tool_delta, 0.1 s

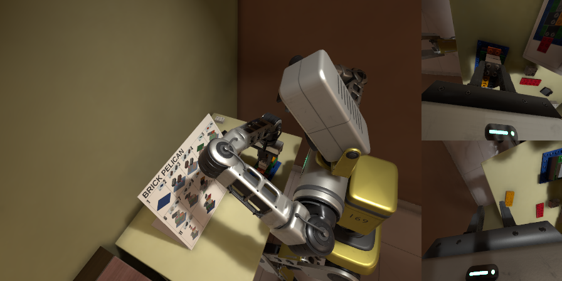R 307 680 808, 0 100 0, -58 0 -81, 34. L 161 752 566, 0 100 0, -81 0 58, 30. Base. Camera 851, -6 73 68, 100 8 0

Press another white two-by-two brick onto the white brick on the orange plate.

R500500500 L500500510500500500490
